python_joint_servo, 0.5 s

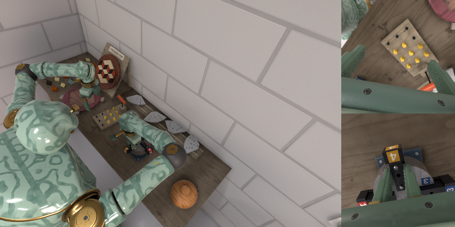R joints 111 12 -105 106 123 -89 119, 414 1 105, -1 0 -100, 1 100 0, 20. L joints 106 71 -83 123 141 -124 36, 410 321 193, -1 1 -100, 86 51 0, 110. Torso joints 259. Base. Camera 104 -454 992, 53 40 -75, 69 -72 10
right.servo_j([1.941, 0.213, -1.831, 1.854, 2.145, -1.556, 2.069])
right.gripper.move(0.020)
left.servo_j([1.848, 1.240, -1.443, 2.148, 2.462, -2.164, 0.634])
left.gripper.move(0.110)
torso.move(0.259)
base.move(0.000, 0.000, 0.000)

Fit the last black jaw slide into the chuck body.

right.servo_j([1.960, 0.207, -1.830, 1.856, 2.162, -1.566, 2.077])
right.gripper.move(0.034)
left.servo_j([1.848, 1.240, -1.443, 2.149, 2.462, -2.164, 0.634])
